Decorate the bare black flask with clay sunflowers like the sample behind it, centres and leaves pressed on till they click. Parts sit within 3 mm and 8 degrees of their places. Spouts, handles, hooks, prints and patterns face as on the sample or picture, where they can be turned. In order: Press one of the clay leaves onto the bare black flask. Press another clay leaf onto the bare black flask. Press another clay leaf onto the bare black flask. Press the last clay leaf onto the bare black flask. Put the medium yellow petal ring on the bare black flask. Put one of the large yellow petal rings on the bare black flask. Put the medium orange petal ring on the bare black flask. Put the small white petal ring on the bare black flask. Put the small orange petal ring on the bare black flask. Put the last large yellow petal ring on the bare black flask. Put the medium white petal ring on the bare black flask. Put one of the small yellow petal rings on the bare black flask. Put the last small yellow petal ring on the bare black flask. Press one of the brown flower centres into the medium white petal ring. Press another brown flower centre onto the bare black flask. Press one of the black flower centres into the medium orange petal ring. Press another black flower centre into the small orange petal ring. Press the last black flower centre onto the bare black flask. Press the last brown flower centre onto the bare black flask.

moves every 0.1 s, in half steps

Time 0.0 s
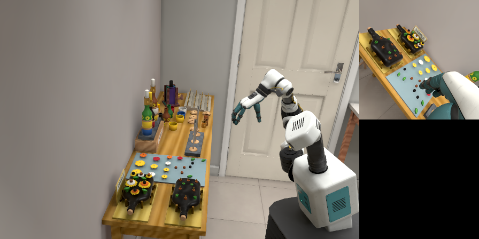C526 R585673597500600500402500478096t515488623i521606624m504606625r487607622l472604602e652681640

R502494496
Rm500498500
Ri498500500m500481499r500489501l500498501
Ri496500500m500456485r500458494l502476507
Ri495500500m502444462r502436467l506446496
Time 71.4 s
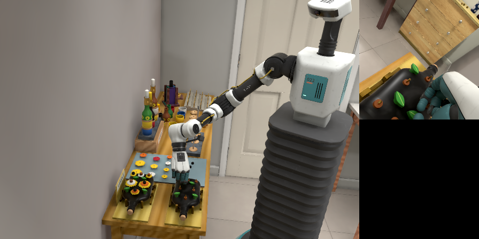C526 R512727551500600500514500401000t518537606i519556608m506543574r490540566l478539559e562669630

Rt500504500r500500501
Rt500503501i500497500m500500501
Rt500504500
R502500500t500502499i501496498r500500499
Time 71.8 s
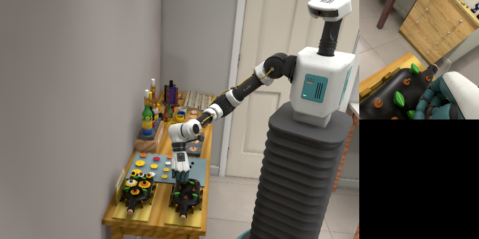C526 R512727551500600500514500401000t518541607i519552608m506543574r490540566l478539559e562669630

R502504500t500503498i501495497m500500497r500500497l501500497
R502506500t501501498i501496498
R502508498t500501499m500500497r500500497
R502512498m500500497r500500497l500501498
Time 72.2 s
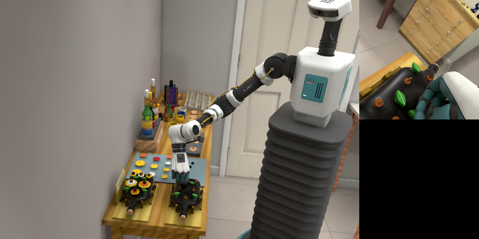C526 R512728550500600500514500401000t518540606i520551607m506543571r490540563l479540556e562669630

R502518500m500500497r500501498
R502524502t501507497i501493497
R504532502t502513494i502489494m500501498r500501498l500500499
Rt502515492i502487492m500500497r500501497l500500498
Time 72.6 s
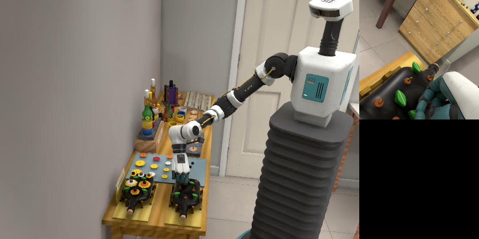C526 R512729550499600499514499401000t518539604i520550605m506544568r490541561l479541555e563670628

Rt502515493i502487493m500500497
Rm500500497r500501497l500501498
R504530504l500501498
hold
R504518504t502513495i502490495
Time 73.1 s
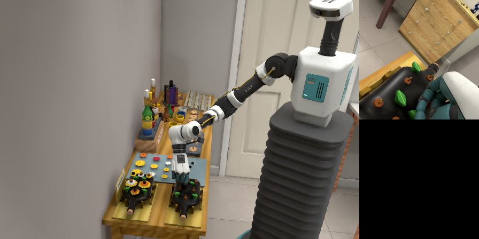C526 R512729550499600499514499401000t518540604i520550605m506544564r490542557l478542552e563670628

R502496504t501504499i500499500m500500504r500499502l500500501
R502478504t500493502i498510502m500499507r500499507l501498505
R502462502t500489503i498514502m500500505r500499505l501498507
R504452498m500500502
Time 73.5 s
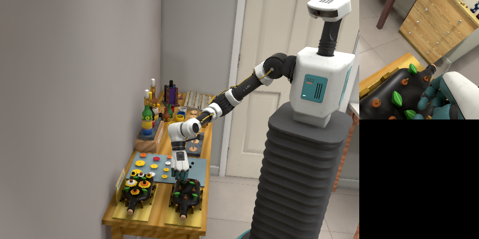C526 R511725551500600500514500401005t518533606i518561607m506543570r491541563l479539557e561668631

R506452498t500494501m500500502r499500502l500499504
R504462498m500500502
Rm500500504r500500502l500500501
Rr500500502
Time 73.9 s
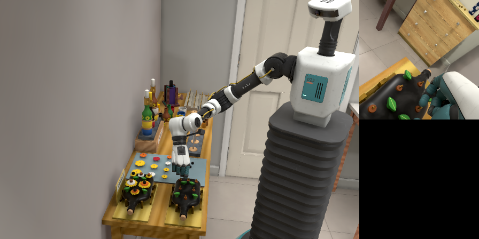C526 R512719551500600500514500401010t518529607i518565608m506543573r490540565l479539560e559665634

hold
hold
hold
Rt500497504i499504506m499500504
R502496500t500487514i498516515m499503521
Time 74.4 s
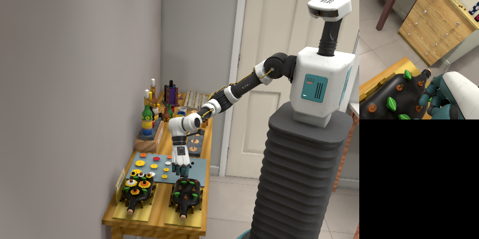C526 R512719551500600500514500401011t518529607i517566609m506543575r490540566l479539560e559665634

Rt499471517i502530516m498525542
Rt501465512i504534509m498549544
Rt499472503i507524502m501558529
Rt498485499i506510499m502538509
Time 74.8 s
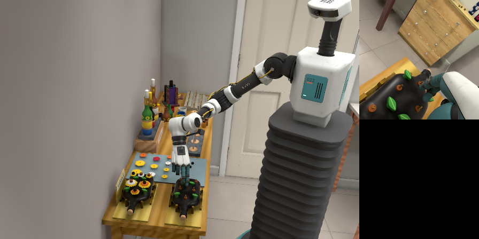C526 R512719551500600500514500401094t517491624i521605624m505595626r490540566l479539560e559664634

Ri503503499m502520500
Rm501507499
Rt499506501i500496500m500493500
R498496504500502500500t499516501i501490500m500487500
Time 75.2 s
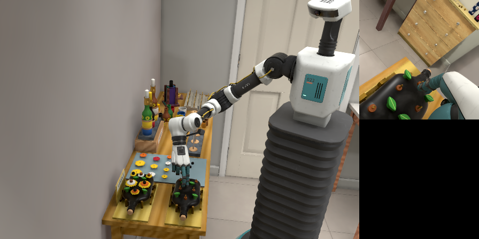C526 R512719551500600500514500401093t515491624i523598627m506601625r490540566l479539560e559664634

R494496512500504500500t500515501m500487500
R484496526500506500500t500512500m500488500
R475498538500508500500t500512500i500493499m500488500
R465500553500510500500t500512500i500490500m500488500
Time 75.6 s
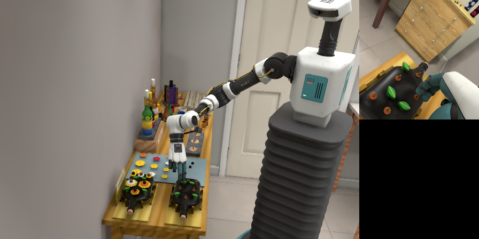C526 R508719557500600500509500400063t515509624i524588626m506584625r490540566l479539560e557660638

R459502565500512500500t500505500i500489500m500495500
R451504575500514500500t500503500i500495500m500495500
R447508581500518500500t500503500i500495500
R444514585500518500500t500502500i500499500m500498500
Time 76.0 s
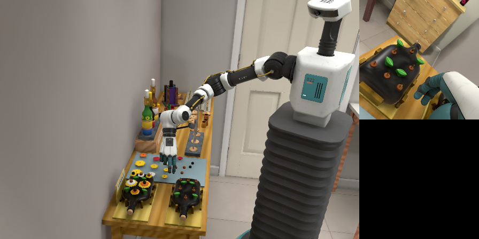C526 R497721572500600500498500400049t515515624i524580626m506578625r490540566l479539560e552648646

R444516585500518502500t501512499i499493499m500494499r500500498l500500498
R444520585502516502500t500504500i500497500m500498500r500499500l500500499
R445522583502516500500t501513498i499492499m500493499r500500498l500500498
R449528579500516500500t500495500i500502500m500503500r500500501l500500501
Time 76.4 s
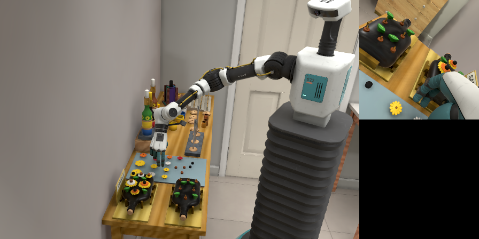C526 R487725587500600500488500401038t515522624i523575625m506574625r490540565l478539559e550642648

R455530571500516500500
R461532559500512500500m500504501r500500502
R471532545502510500500
R481532530l501500500
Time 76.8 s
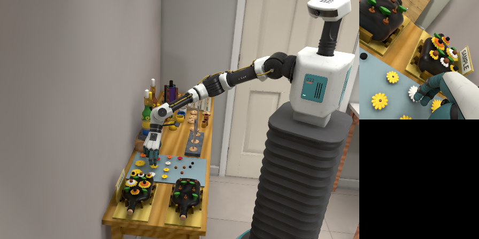C526 R478733601500600500478500402046t515517624i523577625m506577625r490540566l478539560e550647643

R490528518502504500500
R498522506
R502516502
hold
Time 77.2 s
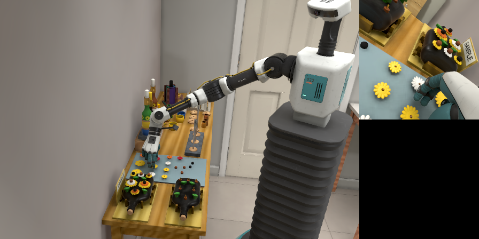C526 R477738603500600500477500403046t515517624i523577625m506577625r490540566l479539560e550652637

R504500498500500502500
hold
hold
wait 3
R504492498
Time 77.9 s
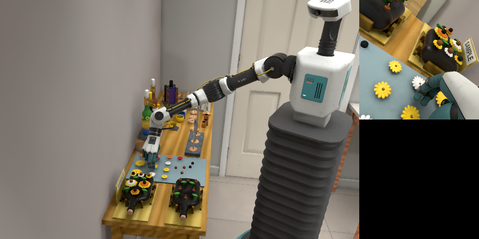C526 R477738603500600500477500403046t515517624i523577625m506577625r490540566l479539560e550652637

hold
hold
hold
R504506500
R506514500
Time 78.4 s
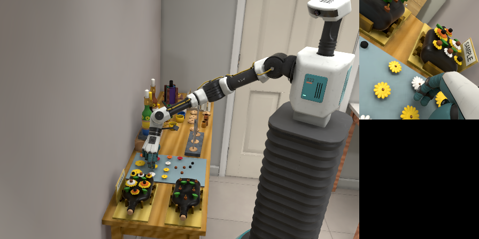C526 R477738603500600500477500403046t515517624i523577625m506577625r490540566l479539560e550652637

R506516498
R504510498
hold
hold
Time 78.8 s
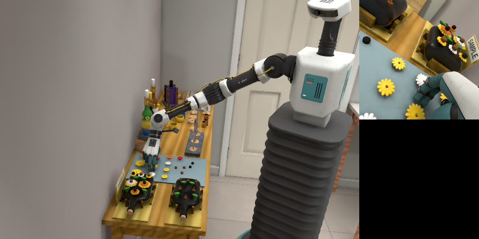C526 R477742603500600500477500403046t515517624i523577625m506577625r490540566l479539560e550655634

hold
Rt500505500i500496500m500495500
hold
Ri500496500m500495500
Rt500504500i500496500m500495500
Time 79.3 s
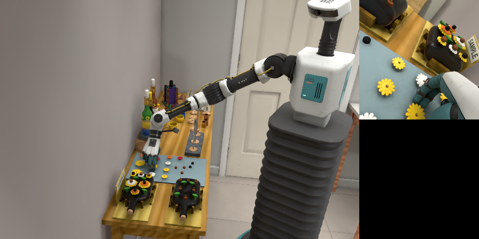C526 R477742603500600500477500403038t515521624i523574625m506572625r490540566l479539560e550654634

Ri500496500m500495500
Rt499499500i500496500m500499500
Ri500496500
Rt500501500i500501500m500499499
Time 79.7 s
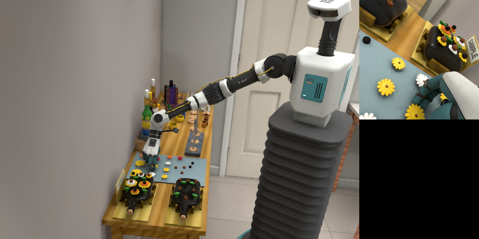C526 R477742603500600500477500403036t515520624i523570625m506571626r490540566l479539560e550654634

Rt500506500i500499500m500496499r500500499
Rt501509499i500498500m500495499r500500497l500500497
R504492498m500495499
R504488498t500508498i500496499m500494498r500500497
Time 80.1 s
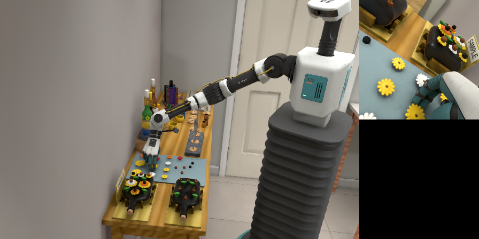C526 R477741603500600500477500403033t515522625i524570626m506570626r490540564l479539557e550654634

R504482500m500493498r500500497l501501498
R504476500l501501498
R506472496t500509498r500500497l501501498
R508472490r500500497l500500498
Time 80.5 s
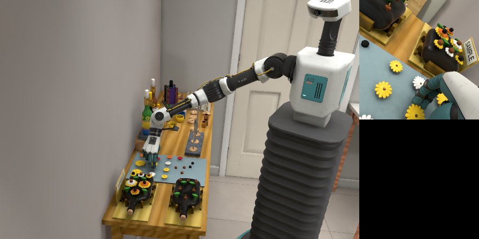C526 R477738603500600500477500403033t515521624i524569625m506569625r490540561l479540555e550652638

R514472478l500500498
R519470466r500501497l500500498
R527468450
R535466435l500501498
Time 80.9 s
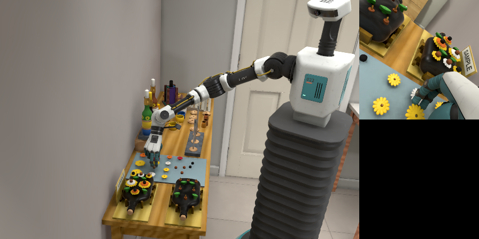C526 R480733597500600500477500403033t515522624i524569625m506569625r490541558l479540552e551648644

R543464421
R548464413r499501499
R548464409
R550466405
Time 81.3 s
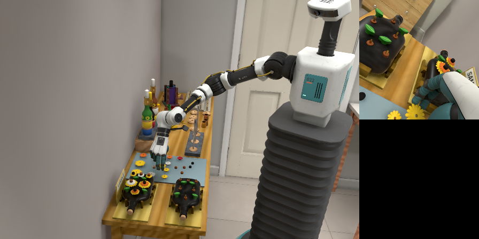C526 R488727582499600500477500403033t515522624i524569625m506569625r490541557l478541551e553648647

R548468405r500502499
R550470405
R548474407
R548478407
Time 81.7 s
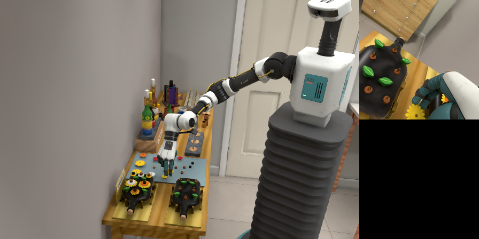C526 R498721561500600500477500403033t515522624i524569625m506569625r490543556l478541551e557658641

R548484407
R550488405
R548492409
R544496415
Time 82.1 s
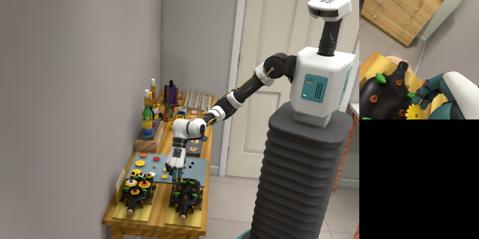C526 R507719542500600500477500403033t515522624i524569625m506569625r490543556l478541551e565673625

R537500427
R531504441
R523508458
R516510472
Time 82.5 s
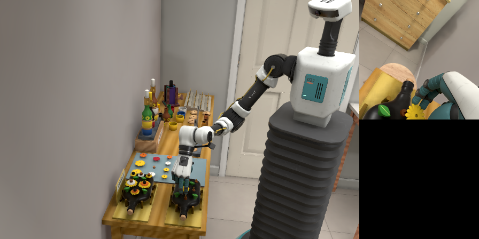C526 R514720530500600500477500403033t515522624i524569625m506569625r490543556l478541551e571680611

R510512484
R504510494
R502508500
hold
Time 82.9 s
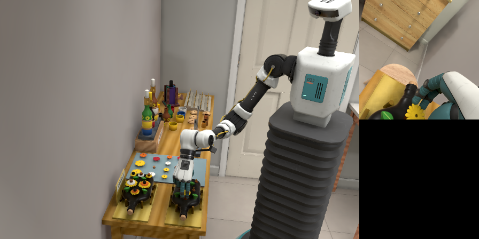C526 R514722528500600500477500403033t515522624i524569625m506569625r490543556l478541551e573681609

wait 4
R502498500
hold
hold
R502498500
hold
hold
hold
R500498500
